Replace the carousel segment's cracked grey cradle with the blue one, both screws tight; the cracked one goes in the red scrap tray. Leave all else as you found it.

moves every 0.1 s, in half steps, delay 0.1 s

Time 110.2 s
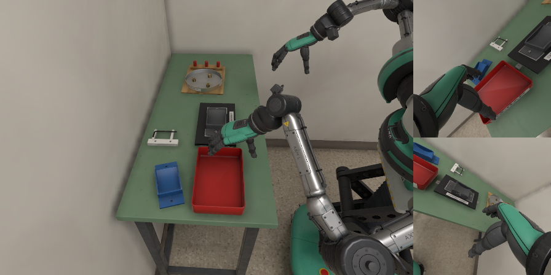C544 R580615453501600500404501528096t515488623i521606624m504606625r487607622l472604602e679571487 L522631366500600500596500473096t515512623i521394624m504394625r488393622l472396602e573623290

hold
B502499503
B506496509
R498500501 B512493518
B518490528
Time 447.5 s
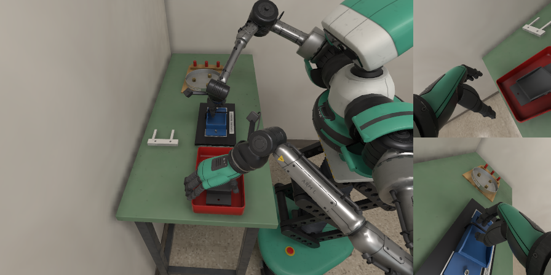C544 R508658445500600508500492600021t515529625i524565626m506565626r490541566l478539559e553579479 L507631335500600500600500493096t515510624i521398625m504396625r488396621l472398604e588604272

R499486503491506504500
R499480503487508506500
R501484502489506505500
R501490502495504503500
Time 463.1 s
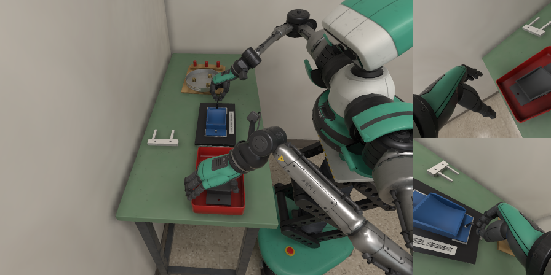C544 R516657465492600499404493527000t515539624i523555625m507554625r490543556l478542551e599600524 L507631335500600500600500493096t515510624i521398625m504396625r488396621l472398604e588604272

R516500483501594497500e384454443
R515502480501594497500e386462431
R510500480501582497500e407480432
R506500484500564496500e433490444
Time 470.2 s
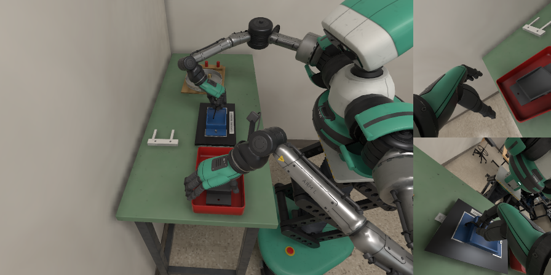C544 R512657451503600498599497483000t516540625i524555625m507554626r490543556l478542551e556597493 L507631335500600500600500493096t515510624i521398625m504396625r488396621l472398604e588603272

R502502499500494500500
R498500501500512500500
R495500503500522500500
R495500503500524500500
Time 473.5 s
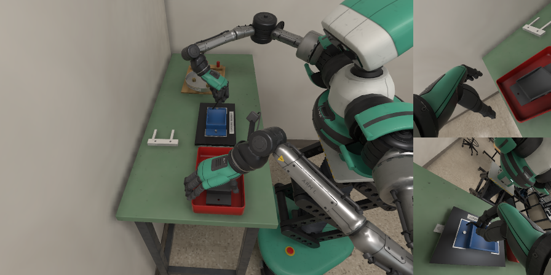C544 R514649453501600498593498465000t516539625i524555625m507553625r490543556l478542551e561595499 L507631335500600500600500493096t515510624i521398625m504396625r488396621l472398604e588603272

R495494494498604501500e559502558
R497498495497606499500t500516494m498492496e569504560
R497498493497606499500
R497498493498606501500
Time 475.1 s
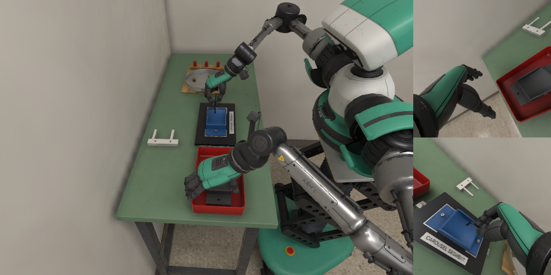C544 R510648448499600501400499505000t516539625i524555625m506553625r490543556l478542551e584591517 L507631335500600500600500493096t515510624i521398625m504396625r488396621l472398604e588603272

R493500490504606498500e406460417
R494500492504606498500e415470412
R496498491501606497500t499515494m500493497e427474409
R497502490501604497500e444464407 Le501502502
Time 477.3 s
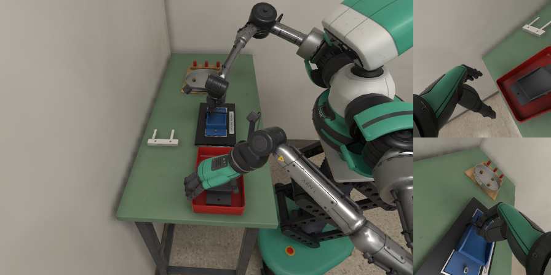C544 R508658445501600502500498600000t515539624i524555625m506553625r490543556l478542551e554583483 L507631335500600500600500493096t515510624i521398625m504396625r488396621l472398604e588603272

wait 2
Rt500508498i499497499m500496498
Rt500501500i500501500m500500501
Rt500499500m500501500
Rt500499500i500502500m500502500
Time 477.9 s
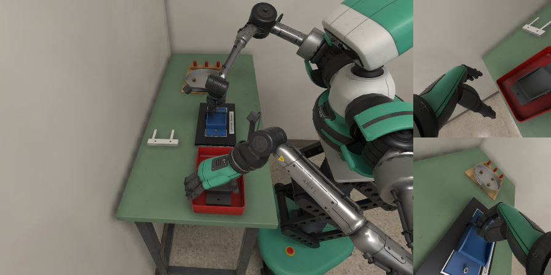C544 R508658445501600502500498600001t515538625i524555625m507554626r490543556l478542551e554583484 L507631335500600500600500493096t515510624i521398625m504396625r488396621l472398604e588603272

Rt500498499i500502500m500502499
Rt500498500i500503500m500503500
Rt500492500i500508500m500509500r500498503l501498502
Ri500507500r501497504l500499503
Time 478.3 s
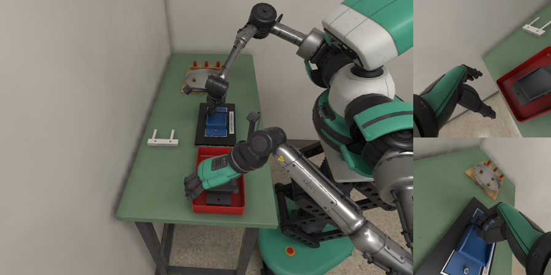C544 R508659445501600502500498600006t515536624i524558625m507556625r490543556l478542551e554583484 L507631335500600500600500493096t515510624i521398625m504396625r488396621l472398604e588603272

Ri500505500r500498507l501498505
Rr500499505l500499503
hold
Rr500500502l500500502
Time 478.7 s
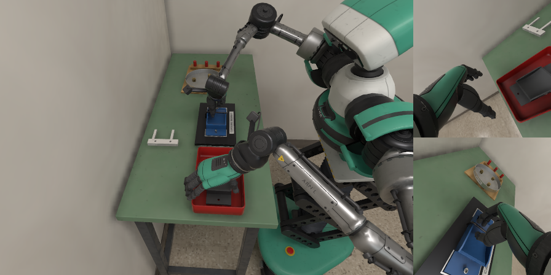C544 R508659445501600502500498600020t515529624i524565625m507564626r490540562l478540556e554583484 L507631335500600500600500493096t515510624i521398625m504396625r488396621l472398604e588603272

Rr500500502
Rr500500502
Rr500500502l500500502
hold
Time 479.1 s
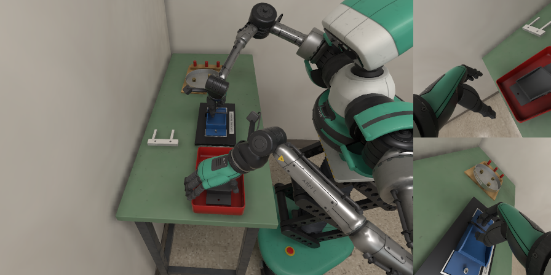C544 R508659445501600502500498600020t515529624i524565625m507564626r490540565l478540558e554583484 L507631335500600500600500493096t515510624i521398625m504396625r488396621l472398604e588603272

hold
R500490500499506503500l501499501
R501480502497510508500
R501480502497508508500
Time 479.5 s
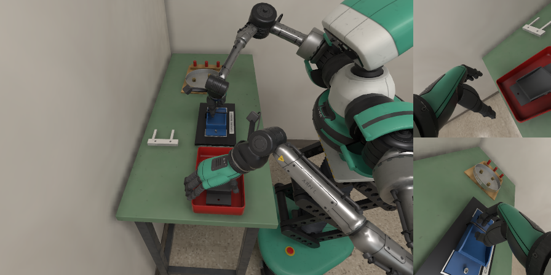C544 R508658445501600501501499600020t515529625i524565625m507564626r490540566l478540559e554583484 L507631335500600500600500493096t515510624i521398625m504396625r488396621l472398604e588603272

R501486502498506505500
hold
hold
hold
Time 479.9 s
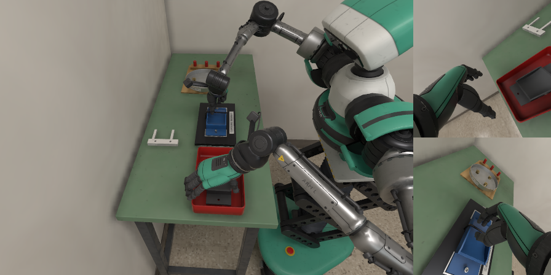C544 R508655445496600500506500600021t515529625i524565625m507564626r490540566l479539560e555581485 L507631335500600500600500493096t515510624i521398625m504396625r488396621l472398604e588603272

hold
hold
hold
hold
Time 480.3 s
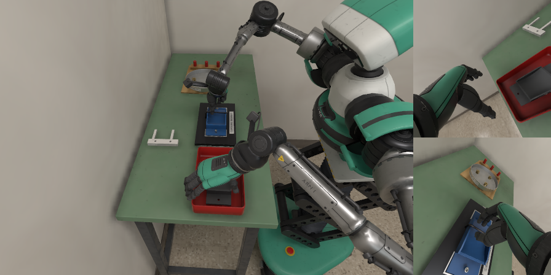C544 R508655445496600500506500600021t515529625i524565625m507564626r490540566l479539560e555581485 L507631335500600500600500493096t515510624i521398625m504396625r488396621l472398604e588603272

hold
R500502500t500502500i500499500m500498500
R502506499t500503500
R502510499500502500500t501511497i499495499m499495498r500500498l500500498
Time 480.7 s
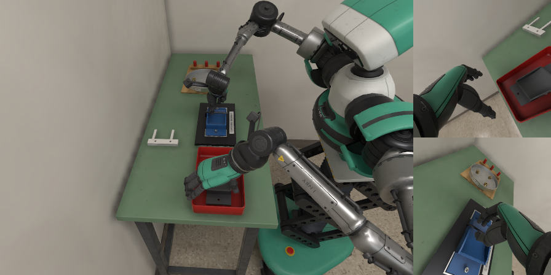C544 R508655445496600500506500600020t515529625i524565625m507564626r490540566l479539560e555582485 L507631335500600500600500493096t515510624i521398625m504396625r488396621l472398604e588603272

R502512499500504500500t500501500i500499500m500499500r501500500l500501500
R500510500t500508498i499496499m500496498r500500499l500500499
R500506500t499497502i500500501m500500501r500500501l500500501
Rt500502500i500498500m500498500
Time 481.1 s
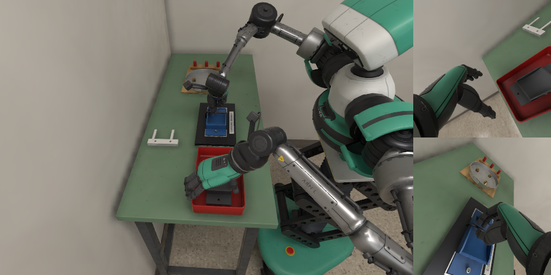C544 R508657445496600500508500600011t516535624i524562625m506561625r491540565l479539559e554583485 L507631335500600500600500493096t515510624i521398625m504396625r488396621l472398604e588603272

Rt501507498i500496499m500496499r500501498l500500498
Rt500498500i501500500m500501500r500500501l501500500
Rr500500501
R500500500t499493502i500502501m500503501
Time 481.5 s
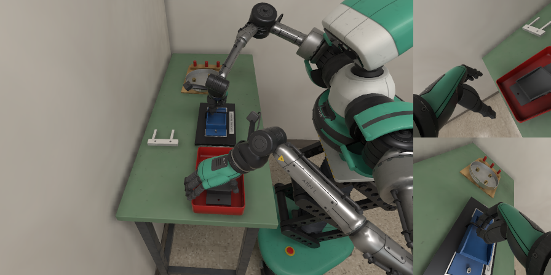C544 R508658445496600500508500600004t516539623i524559625m506558624r490541565l479539558e554583485 L507631335500600500600500493096t515510624i521398625m504396625r488396621l472398604e588603272

Rl500500501
Rt500499500
hold
hold
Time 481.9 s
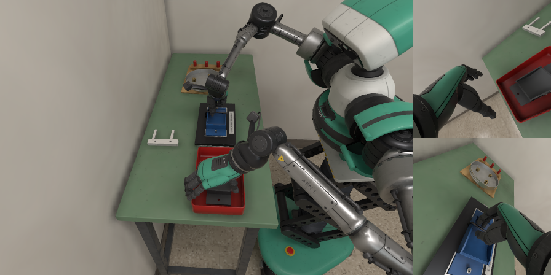C544 R508658445496600500508500600013t515533625i524561626m506561625r490540566l479539560e554583484 L507631335500600500600500493096t515510624i521398625m504396625r488396621l472398604e588603272

hold
hold
hold
Rt500504500i500495500m500495500
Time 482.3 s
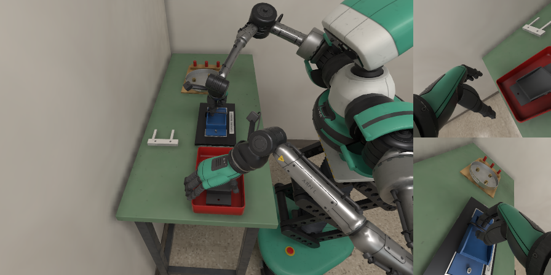C544 R508658445496600500508500600013t515533624i524561626m506561625r490540566l479539560e554583484 L507631335500600500600500493096t515510624i521398625m504396625r488396621l472398604e588603272

hold
Rt500504500i500494500m500495500
Rt500504500i500494500m500495500
Rt500504500i500494500m500495500
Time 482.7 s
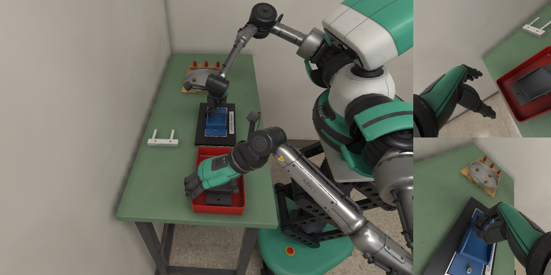C544 R508658445496600500508500600004t515537624i524556626m506556625r490540566l479539560e554583484 L507631335500600500600500493096t515510624i521398625m504396625r488396621l472398604e588603272

Rt499500500i500498499m500497500
Rt500503499i499498499m500500499r500500499l500500499
Rr500500497l500500498
hold
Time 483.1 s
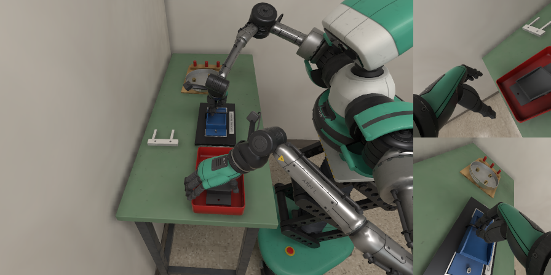C544 R508658445496600500508500600003t515536625i524553626m506554626r490540566l479539560e554583485 L507631335500600500600500493096t515510624i521398625m504396625r488396621l472398604e588603272

Rt501503499l500501498
hold
hold
Rt501504499i500498499m500498499r500501498l501500499
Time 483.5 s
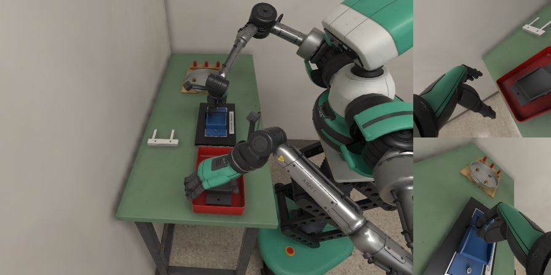C544 R508658445496600500508500600003t515537624i524554626m507555625r490540564l478540557e554583484 L507631335500600500600500493096t515510624i521398625m504396625r488396621l472398604e588603272

Rt501505499i500497499m500497499
Rl500500498
Rr500500499
hold
hold
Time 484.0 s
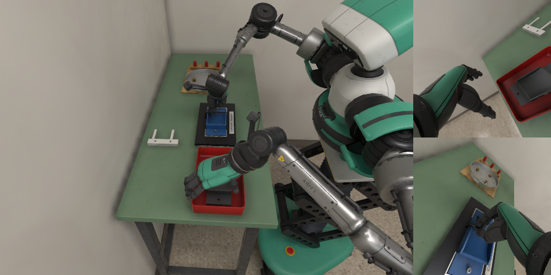C544 R508658445496600500508500600002t515537625i524554626m507555625r490541561l478540555e554583484 L507631335500600500600500493096t515510624i521398625m504396625r488396621l472398604e588603272

R501496502t501508497i499495498m499496498r499501498
R501490502t501509497l500501498
R500482500m499495498r500500497l501501498
R502478499t501509497r500501497l501501498e504482494
R502484499l500501498e503488496
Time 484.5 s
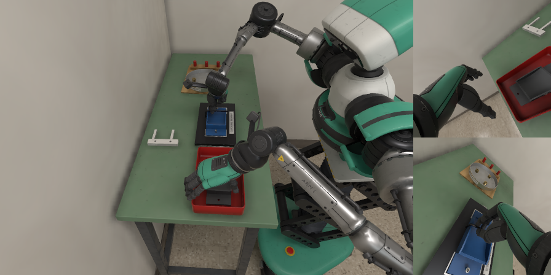C544 R508655445496600500508500600001t515538624i525553626m506554625r490541559l479541553e554582485 L507631335500600500600500493096t515510624i521398625m504396625r488396621l472398604e588603272

hold
hold
Ri498495498r500501498l500500499
R500496500t502511497i498494498m500495498r500501499
R500480500t502515494i498492497m500492496e505478493
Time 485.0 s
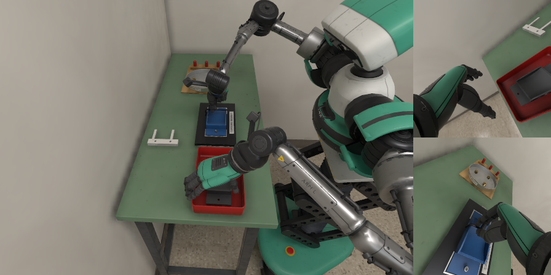C544 R508654445496600500508500600001t515538624i524553626m506554625r490543557l478542552e555581485 L507631335500600500600500493096t515510624i521398625m504396625r488396621l472398604e588603272

R500464500t502516494e511464490
R502472499i498491497e507476492
Re503490496
hold
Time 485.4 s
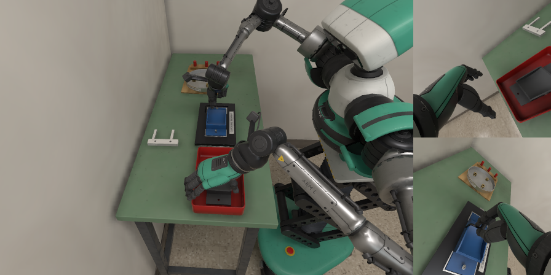C544 R508649445496600500508500600000t515538624i525553626m507554625r490543556l478542551e557576483 L507631335500600500600500493096t515510624i521398625m504396625r488396621l472398604e588603272

hold
R499498503501480497500
R498492505502458495500
R500494509502432495500
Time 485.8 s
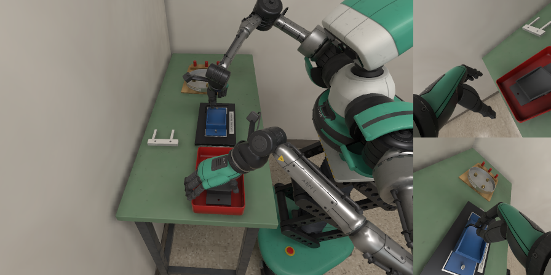C544 R508649445497600500502500600000t515538624i525553626m507554625r490543556l478542551e557575484 L507631335500600500600500493096t515510624i521398625m504396625r488396621l472398604e588603272

R501496511501410497500e544488559
R503498512500398500500e557494572
R505498511501396502500e567508583
R503498512501396502500e576520588
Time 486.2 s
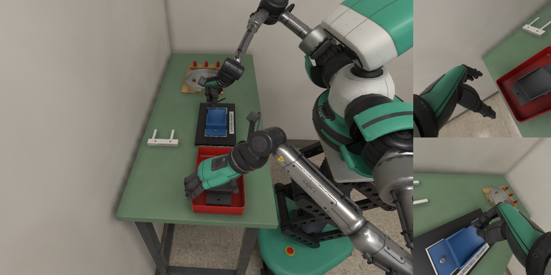C544 R508648447501600500444500583000t515538624i525553626m507554625r490543556l478542551e565573495 L507631335500600500600500493096t515510624i521398625m504396625r488396621l472398604e588603272

R503498512500396500500e581534585
R503498510498396501500e583560584
R503498512498398501500e580568573
R503498514499404503500e566554548
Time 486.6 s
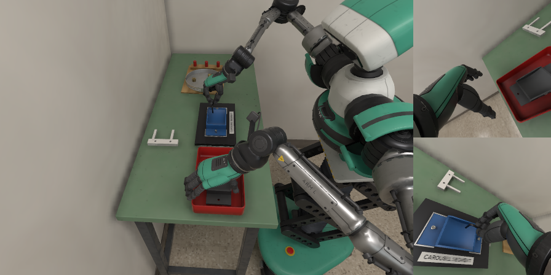C544 R509648449501600501402501519000t515538624i525553626m507554625r490543556l478542551e582581513 L507631335500600500600500493096t515510624i521398625m504396625r488396621l472398604e588603272

R501498511499410503500
R500498509498414501500
R500498509498416501500t503516494
R501498511498416501500e495530504
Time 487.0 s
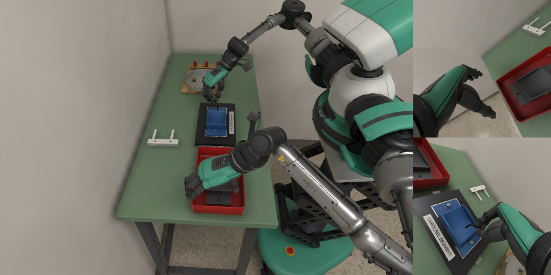C544 R509648452500600502412501452000t515538624i525553626m507554625r490543556l478542551e592590520 L507631335500600500600500493096t515510624i521398625m504396625r488396621l472398604e588603272

R502498513497412499500e479532497 Le502502499
R502500513499408498500
R502498508499402498500
R502500508499398498500
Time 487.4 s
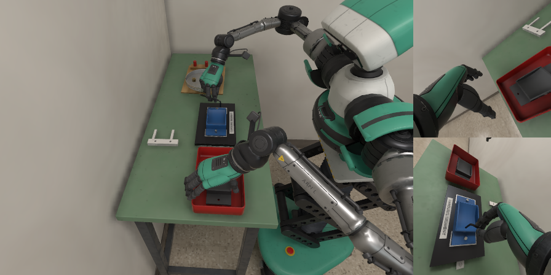C544 R510648454500600501459501409000t516538624i525553626m507554625r490543556l478542551e589595520 L507631335500600500600500493096t515510624i521398625m504396625r488396621l472398604e588603272

R502500508499396498500e426502458
R504500509499394498500e425496450
R507502505499394498500e426498445
R511508499502396499500e432496442
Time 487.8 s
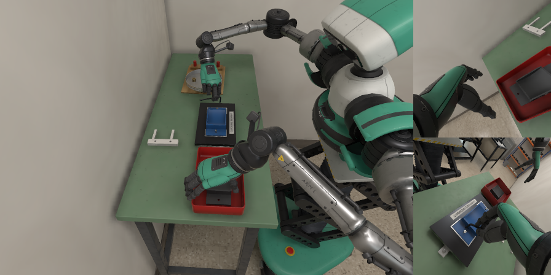C544 R510648456499600500534501406000t516538624i525553626m507554625r490543556l478542551e574596512 L507631335500600500600500493096t515510624i521398625m504396625r488396621l472398604e588603272

R514512493502396499500e441492442
R520514490502398499500e452490448
R517512489502420499500
R510508493504448498500
